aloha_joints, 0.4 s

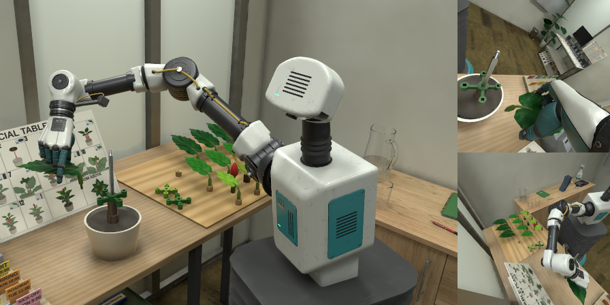R joints -24 127 64 -6 75 79, 517 -435 236, 6 -1 -100, 36 93 1, 55, tips 15 -1 125, 15 94 126, 6 44 65, -10 42 57, -22 42 52. Torso joints 221. Base. Camera 675 791 823, -42 -81 -40, -90 44 6
[-0.411, 2.212, 1.124, -0.098, 1.310, 1.371, 0.58, 0.015, -0.001, 0.125, 0.015, 0.094, 0.126, 0.006, 0.044, 0.065, -0.010, 0.042, 0.057, -0.022, 0.042, 0.052, 0.221, 0.000, 0.000, 0.000]

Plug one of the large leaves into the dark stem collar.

[-0.412, 2.212, 1.124, -0.096, 1.309, 1.371, 0.42, 0.015, 0.004, 0.126, 0.015, 0.088, 0.127, 0.006, 0.044, 0.064, -0.010, 0.043, 0.057, -0.021, 0.042, 0.052, 0.221, 0.000, 0.000, 0.013]
